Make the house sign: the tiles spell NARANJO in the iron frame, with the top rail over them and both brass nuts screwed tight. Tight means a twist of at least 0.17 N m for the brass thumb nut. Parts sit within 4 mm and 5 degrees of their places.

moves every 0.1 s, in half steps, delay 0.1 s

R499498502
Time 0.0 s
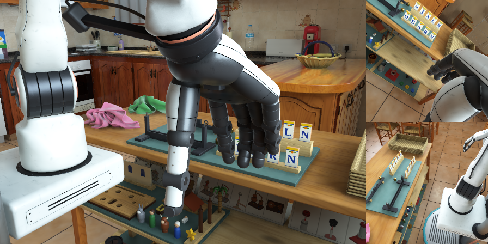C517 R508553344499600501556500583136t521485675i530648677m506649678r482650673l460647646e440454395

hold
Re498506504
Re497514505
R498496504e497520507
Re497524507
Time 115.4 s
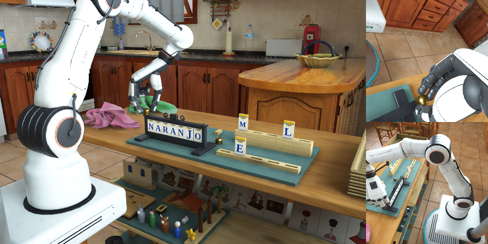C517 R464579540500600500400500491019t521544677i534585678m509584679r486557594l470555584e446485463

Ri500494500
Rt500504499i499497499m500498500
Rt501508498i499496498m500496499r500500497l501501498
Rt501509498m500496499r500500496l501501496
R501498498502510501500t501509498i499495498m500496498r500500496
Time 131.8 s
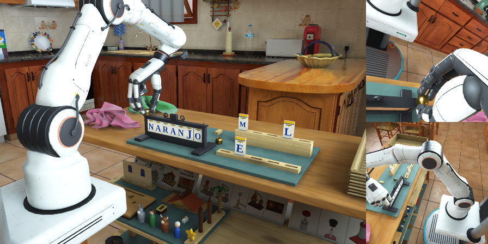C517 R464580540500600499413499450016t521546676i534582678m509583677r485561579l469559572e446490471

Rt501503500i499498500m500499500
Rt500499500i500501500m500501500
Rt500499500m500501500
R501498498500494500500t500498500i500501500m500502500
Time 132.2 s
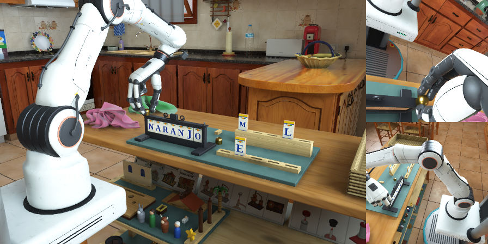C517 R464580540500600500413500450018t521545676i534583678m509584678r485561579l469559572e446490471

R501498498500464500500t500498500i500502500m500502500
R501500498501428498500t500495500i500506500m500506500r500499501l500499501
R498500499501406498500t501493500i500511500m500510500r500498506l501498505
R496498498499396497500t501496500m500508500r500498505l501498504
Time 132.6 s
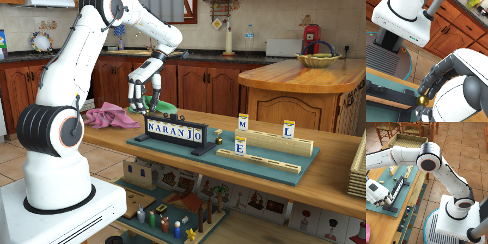C517 R465580540500600501430500429024t520542676i534586678m509588678r485560580l469559572e444492474

R498498499499392497500r500498509l501498507
R498500499499390497500l500499505
R499498497497390496500r500499506l500500504
R499498497497388496500l501500502
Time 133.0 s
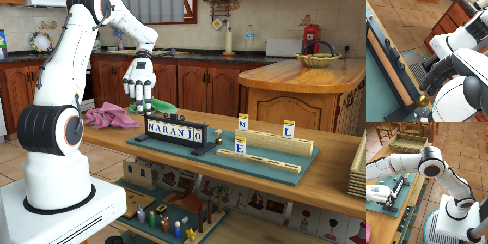C517 R465580540499600502502502400037t521538676i534595678m509596678r486557590l469556580e435490474

R499496497499388497500r500500503l501500502
R499496497499388497500l501500502
R499496497502390496500
R499496497502388496500l501499501
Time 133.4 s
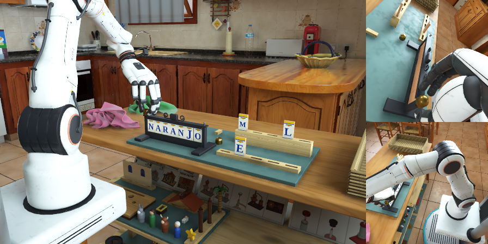C517 R465580540499600500575501434037t521538676i534596678m509596678r486557593l469556583e426481461

R499496497503392499500
R499496497503396499500
R499496497503402499500
R497496496504414497500
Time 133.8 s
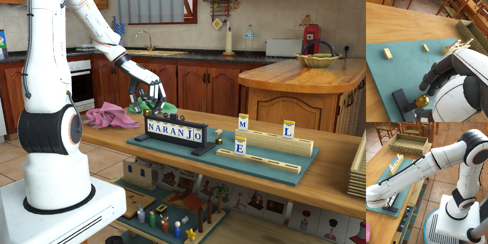C517 R465580540499600499599501510037t521538676i534596678m509596678r486557594l470555584e423473438

R499496497504422500500
R500498496504432500500
R502496496504448500500
R501496498504462500500
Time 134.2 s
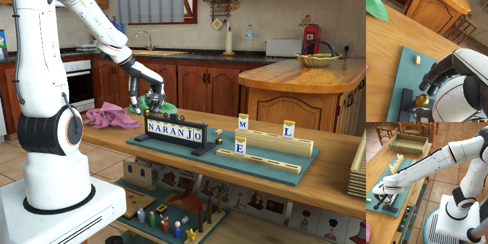C517 R464580540500600498576501565037t521538676i534596678m509596678r486557594l470555584e422472423

R500496500502466501500
R501498498502466501500
R501498498502466501500
R501498498502468501500
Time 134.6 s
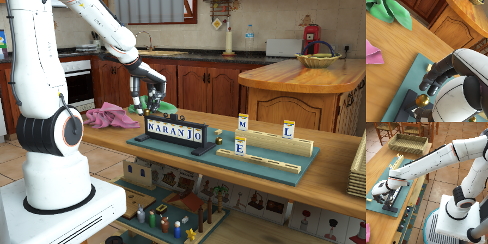C517 R464580540500600499556501583037t521538676i534596678m509596678r486557594l470555584e421472420

R501498498502468501500
R501498498502468501500
R501498498502468501500
R501500498501468503500
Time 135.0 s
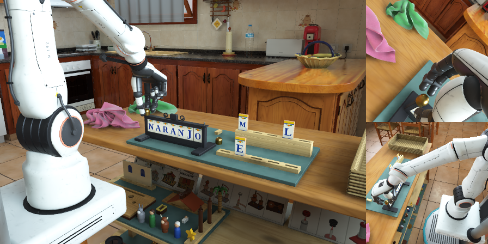C517 R464580540501600499534500594037t521538676i534596678m509596678r486557594l470555584e421472420

R501500498501468503500
R502498501502468501500
R500498500502466501500
R501500498499460502500
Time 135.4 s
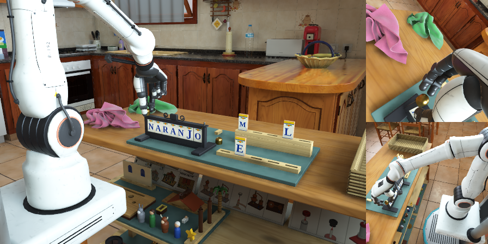C517 R465580540501600500509500600037t521538676i534596678m509596678r486557594l470555584e422472423

R500498500499452502500
R500498500501448503500
R501498498501444503500
R501500498499434502500
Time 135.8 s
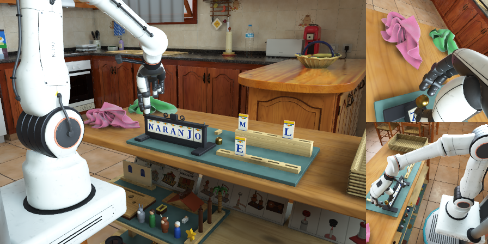C517 R464580540500600500475500597037t521538676i534596678m509596678r486557594l470555584e426472429

R503500499500420500500
R503500499499408502500
R501500498497398501500
R501502498496394500500
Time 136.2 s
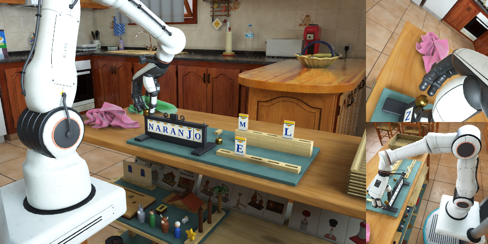C517 R465579540501600502419499559037t521538676i534596678m509596678r486557594l470555584e439477447

R501502498496392500500
R501502498495410502500
R500500500493454501500
R499500497494488499500
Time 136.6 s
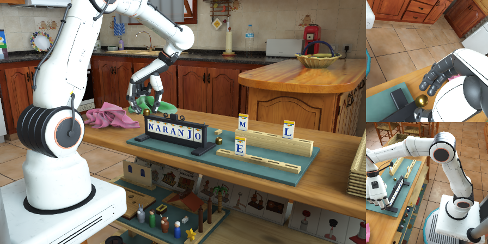C517 R465580540500600503400500497037t521538676i534596678m509596678r486557594l470555584e445484460

hold
hold
hold
hold
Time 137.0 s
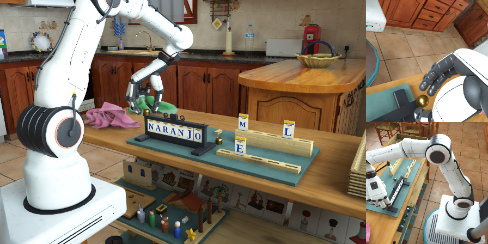C517 R464580540500600500400500491037t521538676i534596678m509596678r486557594l470555584e446485462

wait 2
Rt500503501i500495500m500496501
Ri500494500
Rt500504500i500494500m500495500
Rt500506500i500494500m500494500
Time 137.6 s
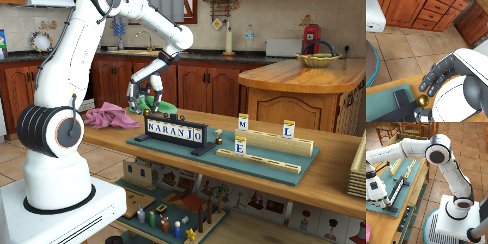C517 R464580540500600500400500491031t521540677i534591678m509593679r486557594l470555584e446485463

Ri500494500m500494500
Rt500505500i500494500m500494500
Rt500501500i500494500m500494500
Rt500502499i499498499m500498499
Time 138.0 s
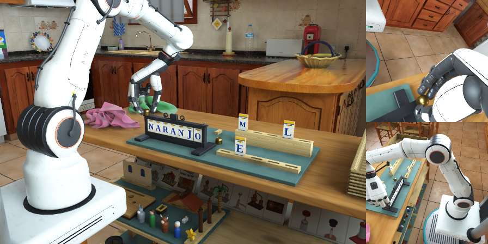C517 R464580540500600500400500491019t521545677i534584679m509586679r486557594l470555584e446485463

Rt501511497i499496498m499496497r500500498l500500499
Rt502521493i498492496m499492495r500500496l500501497
Rt503529490i497487495m499487494r500500496l501501496
Rr500500496l501501496
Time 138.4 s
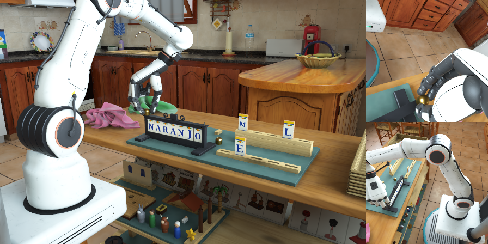C517 R465580540500600500400500491015t521547676i534582678m509584677r486557591l470556582e446485463

R499496497500516500500i498487496r500500496l501501497
R499496497500556500500r500501496l501501497
R499496497502592501500r500501496l500501497
R500496496502608501500
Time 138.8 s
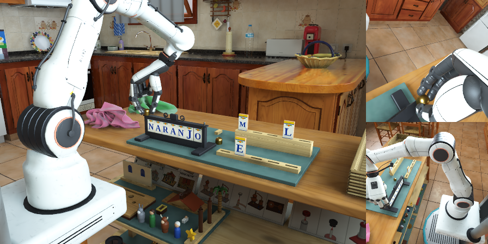C517 R465580540500600499404500528014t521547676i534581678m508583677r486557586l470558577e443481455

R500496496504610500500t502527491r500501496l500501497
R500496496504600500500
R500496496503594499500r500501497l500501497
R499496497504580497500
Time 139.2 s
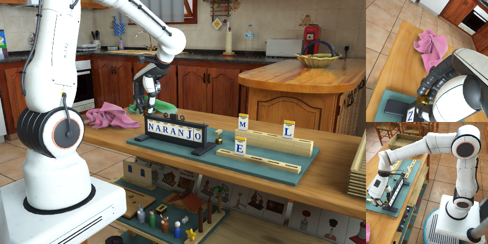C517 R464580540498600498450501587014t521548676i535582678m508584677r486558582l469559573e432474437

R499496497504564497500t503526491r499502498
R502498496504556497500
R502498496502554496500
R502498496502548496500
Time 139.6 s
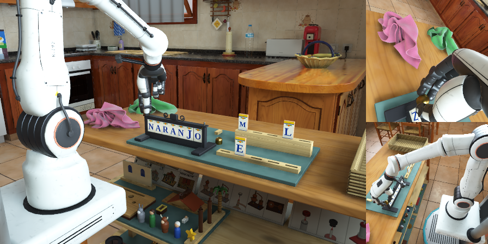C517 R464580539498600499489500599014t521548676i535582678m508584678r486560580l469559572e426472428

R502498496501538498500
R502498496501534498500i496487495r500501499
R502498496499532497500
R502498496499532497500
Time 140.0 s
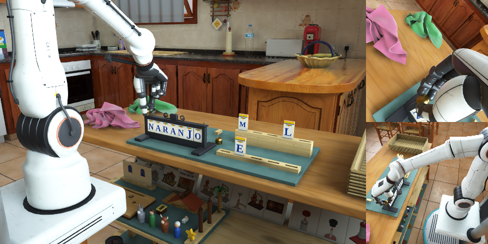C517 R464580539499600500518500598014t522548676i534583678m508584678r486560580l469559572e422472422

R502498496499532497500
R502498496501532498500
R502498496500532500500
R504498497498534499500
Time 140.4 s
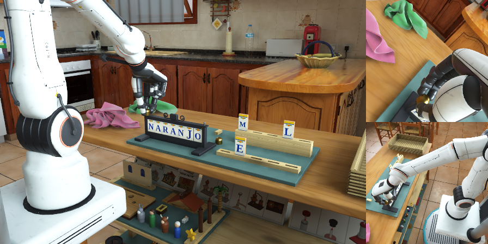C517 R464580540499600501541500591014t522549676i534583678m508584678r486561580l469559572e421472420

R504498497498534499500
R502498496499534497500
R503498495499534497500
R504498495498534499500t501525491i497485494
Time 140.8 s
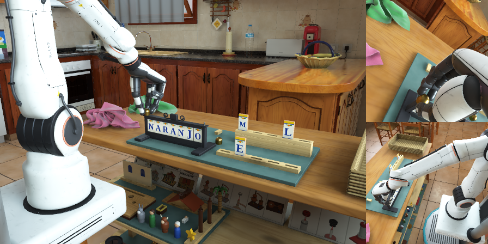C517 R464580540499600501563500578014t522549676i534583678m508584678r486561580l469559572e421472419

R504498495497540501500
R504498495498558499500
R504498495498574499500
R504498495498586499500
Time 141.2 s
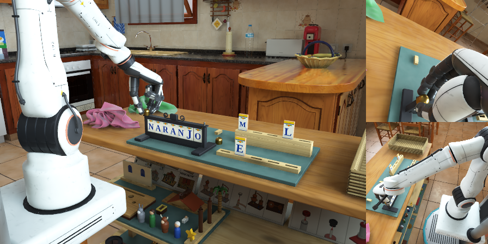C517 R464580540499600501587500549014t523548676i534583678m508584677r486561580l469559572e422472424

R504498495497592501500
R503498495496600500500
R503498495496606500500t499525491m500489496
R504498495497612501500
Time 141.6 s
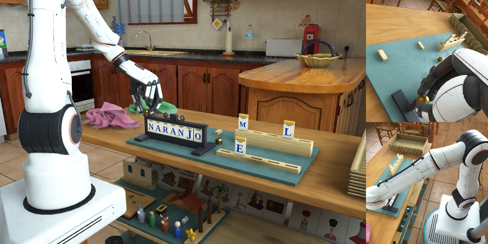C517 R464580540500600501595500470014t522548676i534582678m508583677r486561579l469559572e424476448

R504498495496610503500
R503498495496610503500
R502498496496610503500
R502498496498610504500
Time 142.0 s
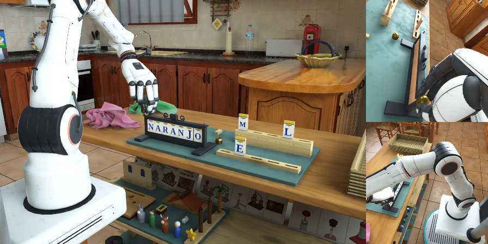C517 R465580540501600501552500414014t521547676i534581677m509583678r486561579l469559572e427483465

R500498496499614502500
R498498495499612502500t505527491i498489496m499488494
R497498496501610503500
R497496496503606504500t511526492m499486494
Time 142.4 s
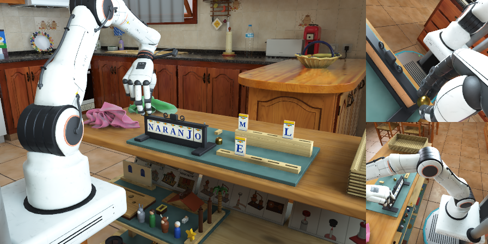C517 R465580539502600499471500404013t513548675i534578677m509585678r486561579l469559572e437491476

R497496496503602504500
R496496498503594504500t516525492m500484493
R496494500503564504500
R496494503505526504500t520524492m499482492
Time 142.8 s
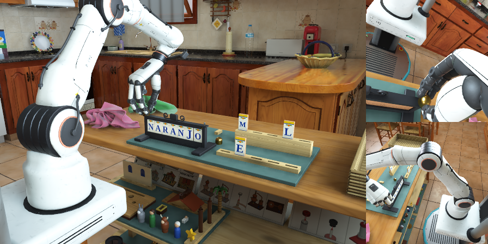C517 R465580539501600498416500445011t509550675i534576676m510587679r486561579l469559572e445491473

Rt522525493
hold
Rt514520494i498495498m498484493
R495496502t504508498i499498499m499494498
Rt498500500i500500499m501500500
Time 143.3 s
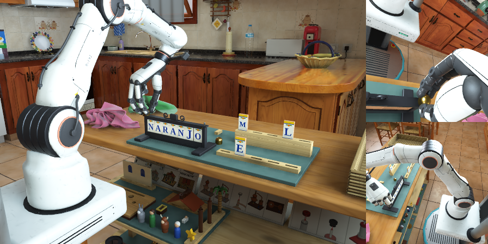C517 R466580539500600500414500449012t515549676i534577676m510588679r486561579l469559572e446490471

Rt498499500i500501500m501501500
Rt499498499i500502500
R495498502t499498499i499501500m499502499
Rt501496500i500505500m499504500r500499501l500499501
